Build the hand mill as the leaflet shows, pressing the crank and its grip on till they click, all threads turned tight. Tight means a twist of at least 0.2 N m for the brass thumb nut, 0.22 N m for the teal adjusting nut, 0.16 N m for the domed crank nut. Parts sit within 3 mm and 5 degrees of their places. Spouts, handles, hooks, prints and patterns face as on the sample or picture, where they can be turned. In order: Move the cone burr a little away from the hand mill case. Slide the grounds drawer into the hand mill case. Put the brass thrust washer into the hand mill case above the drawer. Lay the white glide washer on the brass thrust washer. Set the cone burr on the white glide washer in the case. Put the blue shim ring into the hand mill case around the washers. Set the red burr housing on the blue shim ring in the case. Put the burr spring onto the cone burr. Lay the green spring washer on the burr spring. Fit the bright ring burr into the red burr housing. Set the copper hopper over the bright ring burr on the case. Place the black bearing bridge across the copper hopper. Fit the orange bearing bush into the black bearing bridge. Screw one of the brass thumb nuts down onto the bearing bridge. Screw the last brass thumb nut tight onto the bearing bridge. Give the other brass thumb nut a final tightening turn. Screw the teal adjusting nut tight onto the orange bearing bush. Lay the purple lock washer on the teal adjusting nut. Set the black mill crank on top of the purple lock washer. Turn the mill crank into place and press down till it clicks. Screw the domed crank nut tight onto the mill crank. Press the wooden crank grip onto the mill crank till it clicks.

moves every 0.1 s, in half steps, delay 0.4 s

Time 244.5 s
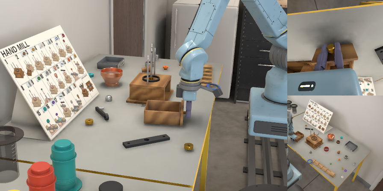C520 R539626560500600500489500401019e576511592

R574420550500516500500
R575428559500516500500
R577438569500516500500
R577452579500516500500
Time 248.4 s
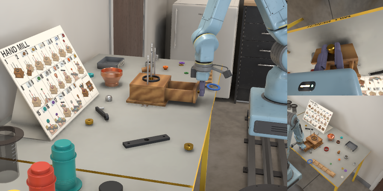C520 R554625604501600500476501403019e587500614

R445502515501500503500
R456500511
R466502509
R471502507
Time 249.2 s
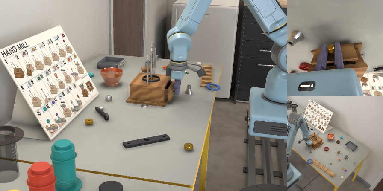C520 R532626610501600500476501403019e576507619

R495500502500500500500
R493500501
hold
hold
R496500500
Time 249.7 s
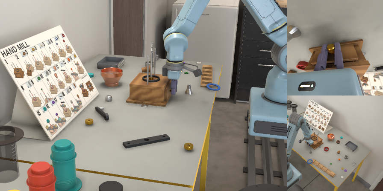C520 R530626611501600501476501403019e574508619

R498500499500500500510
R500500500
hold
hold
R501498498
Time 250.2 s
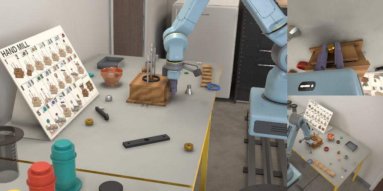C520 R530626611501600501476501403019e574508619

R500486496
R499472493499500502512
R499452497500498500500
R499436506499496497500
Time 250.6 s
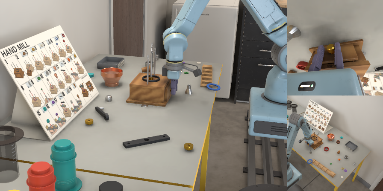C520 R530626611501600501476501403029e574508619

R507428529499486493500
R514430558499476488500
R519444585497470486500
R522462604498466484500
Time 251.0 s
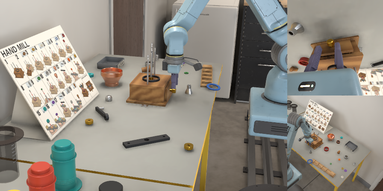C520 R529618610501600501477501403041e578505619

R525478613499464482500
R527492617499464482500
R527504617501464483500
R527510619503464484500
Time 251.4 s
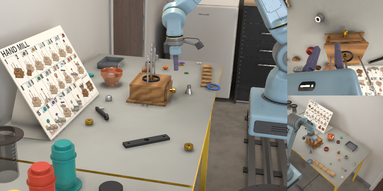C520 R533605624510600500495501400041e587500626

R525514618505464483500
R526518616507466484500
R526524616506464485500
R526526616506464485500
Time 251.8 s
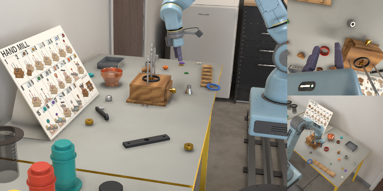C520 R538603649522597505522500402041e588500637

R524528615509464484500
R524530615511466485500
R524532615512464488500
R522532614511464490500
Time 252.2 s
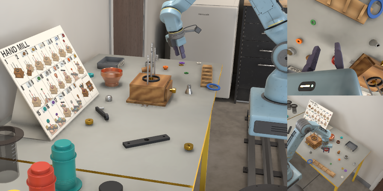C520 R543608675530594516547500412041e585505646

R520534614514464489500
R520534609513466490500
R517532597512470492500
R515528581511474494500
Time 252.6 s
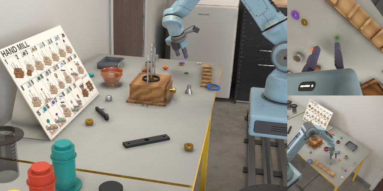C520 R548614700534589531568500427041e581511655

R508520556508480497500
R504510537505488498500
R501504518
hold
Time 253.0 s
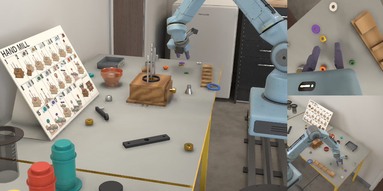C520 R552621723531583546583499445041e578518663

hold
hold
hold
hold
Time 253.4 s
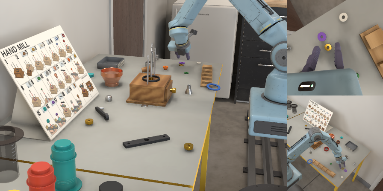C520 R553623730529581551587500451041e577521666

hold
R495510502
R489520504e493516512
R485530509
R485534509
R488530508
R494520504500498500460
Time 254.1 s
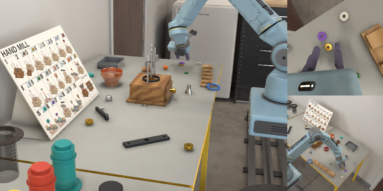C520 R553625730529581551587500451041e576521667

R497508501
hold
hold
R503502499
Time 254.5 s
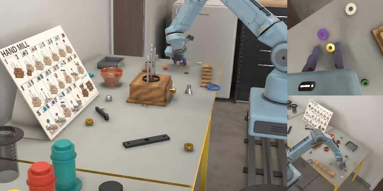C520 R550631731529581551587500451041e573527670

hold
R500500500
R499488497500500500500
R497476492500498500500
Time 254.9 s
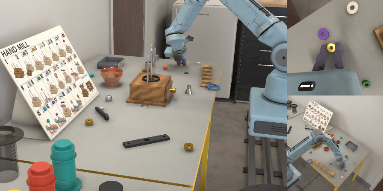C520 R550631731528581552588500452021e572527670

R492466474500488500500
R483460453500476500500
R477454429500466500500
R472450415500460500500
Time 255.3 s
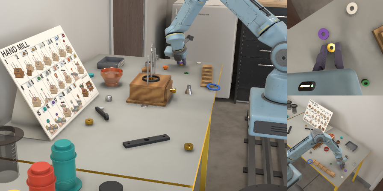C520 R549630731528581552588500452021e573527669

R470448408500456500500
R471446407500454500500
R472444405498454499500
R469446406498454499500
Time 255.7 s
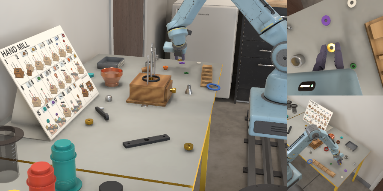C520 R545621719517581556596500471021e576518661

R469446406500456500500
R469446406500454500500
R470446404498454499500
R468446403498454499500
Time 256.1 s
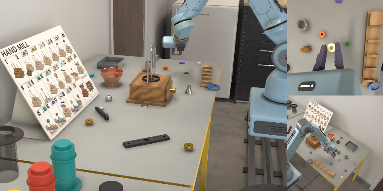C520 R539609698497581559600500505021e584505646

R468448403500456500500
R469446401499454502500
R468448403497454501500
R468450403498454499500
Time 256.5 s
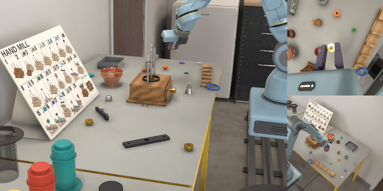C520 R533597678477581554592500539021e596497635

R465452400500454500500
R466452398500454500500
R465456401500456500500
R463462405497456501500
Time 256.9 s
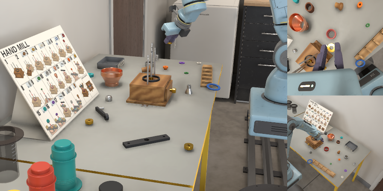C520 R526585656460581543573500568021e607491628

R463476414497460501500
R466492433500468500500
R472504455500476500500
R481508474500484500500
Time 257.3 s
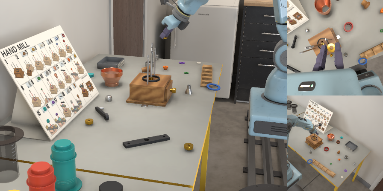C520 R519576634448581528546499589021e613489624

R491506490
hold
R500500500
hold
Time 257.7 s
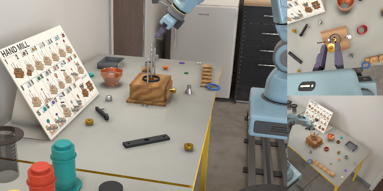C520 R513574621443581515526500597021e611490624

hold
hold
hold
R488504501
R477506503
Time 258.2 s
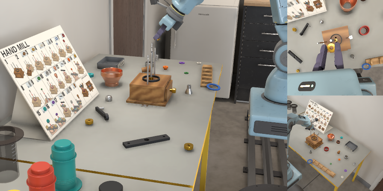C520 R512575620443581514524500597021e609490624

R476512505
R483516504
R491518500
R498518499
R500510500
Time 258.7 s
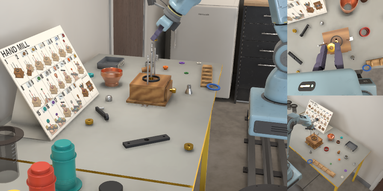C520 R509575621443581514524500597021e607491625

hold
R500500500
hold
R500502500
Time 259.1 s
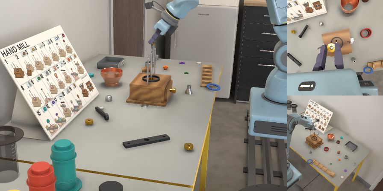C520 R508579621443581514524500597021e603492625

R500514500
R500532500
R500554500
R500568500
R500570500e457518483
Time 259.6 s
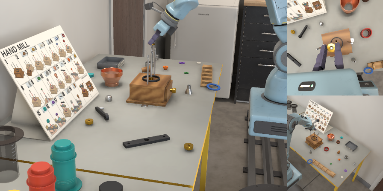C520 R507580621443581514524500597021e603493625

R500562500e459518484
R502560501e461518485
R503558499e460520498
R502556501e458524516
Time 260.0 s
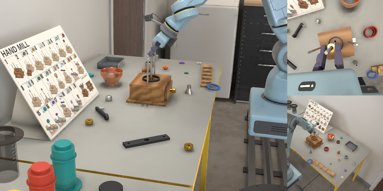C520 R507592621443581514524500597021e597495623

R502548501e464522523
R500534500
R501518498
hold
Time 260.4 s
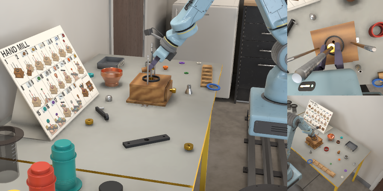C520 R507605621443581514524500597021e588499621

R502502501
hold
R502502501501500498512
hold
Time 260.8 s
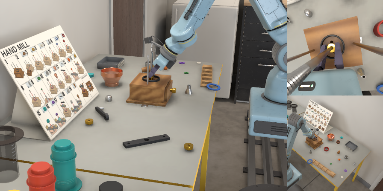C520 R507611621442581514524500597021e582503625

hold
hold
hold
R504492500
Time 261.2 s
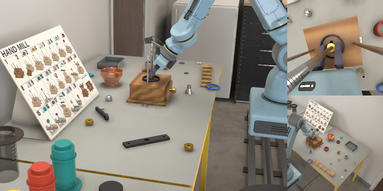C520 R508611621443581514524500597027e582503625

R512480503500500500508
R523462502
R533448499500502500500
R548440515500510500500
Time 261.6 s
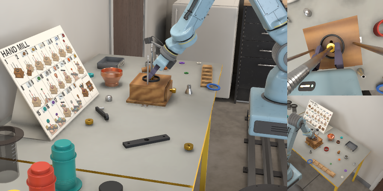C520 R508611621443581514524500597033e581503624

R560442542500520500500
R570454570500528500500
R571472588500530500500
R570490600500532500500
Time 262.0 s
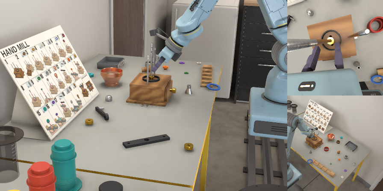C520 R513602621443581515525500597041e590498621

R563502604500532500500
R558510606500532500500
R557516610501532498500
R555522609501534498500
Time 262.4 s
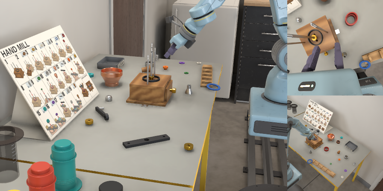C520 R528593637447581526544500590041e607491621

R552526610500534500500
R552528610500532500500
R549530607500530500500
R548532609500532500500
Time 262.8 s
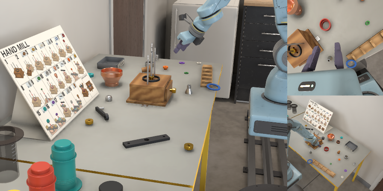C520 R541596661455581538564500576041e611490626

R547534608502532501500
R546536605503532499500
R545538607501532498500
R545538607500532500500
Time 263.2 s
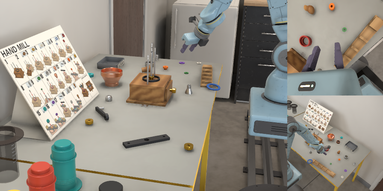C520 R551602685465581547581500559041e607492635

R545540607500532500500
R546540605500532500500
R544540604502532501500
R540536594502528501500
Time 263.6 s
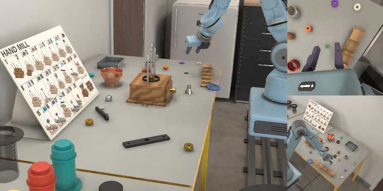C520 R561610708478581554593500538041e601498649

R535530581501524498500
R526522560501518498500
R516514538500512500500
R509506519
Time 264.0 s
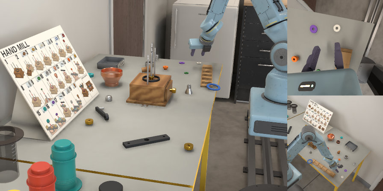C520 R571619731491581558599500514041e596506664

R501502507
R499500502502500501500
hold
hold
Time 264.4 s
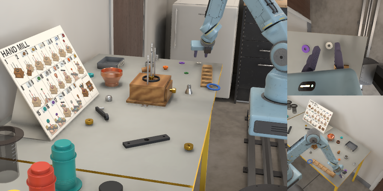C520 R576623742499581558600500502041e591513671

hold
hold
R496508498
R492520499
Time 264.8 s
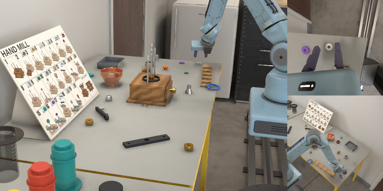C520 R576624743499581559600500502041e591514672

R487528501
R487532501
R489528500
R494520499500500500460
hold
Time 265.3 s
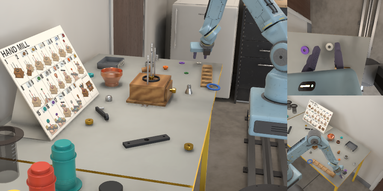C520 R574626743499581559600500502041e591515673

R500502500
hold
hold
hold
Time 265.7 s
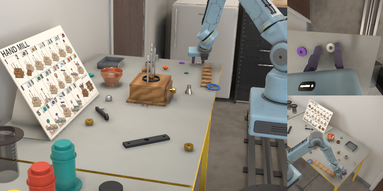C520 R572631743499581559600500502033e589519677

R500500500
R498488499
R494474493500498500500
R483466473500488500500
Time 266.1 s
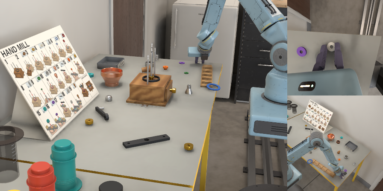C520 R572631743499581559600500502021e590519677

R472466449500480500500
R461464429500472500500
R455462415498466499500
R451458408498462499500
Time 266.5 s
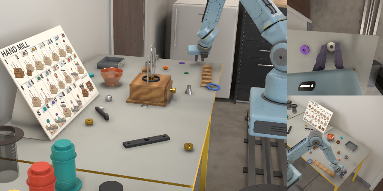C520 R571628742498581559600500504021e589517675

R450458406500462500500
R450458404500462500500
R450456404500462500500
R450456406497462501500
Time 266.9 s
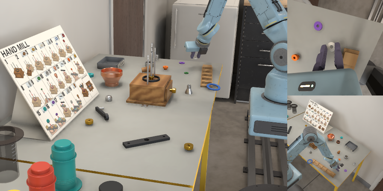C520 R563620725485581557597500526021e594509666

R450456406497462501500
R450456406500462500500
R450456404500462500500
R450456404500462500500
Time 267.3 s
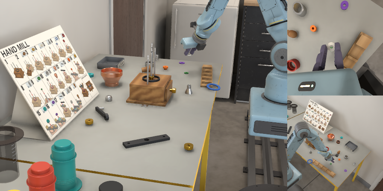C520 R552610704469581551585500553021e600500654

R452458409500464500500
R460466426498470499500
R470474443497478501500
R475476452499480502500
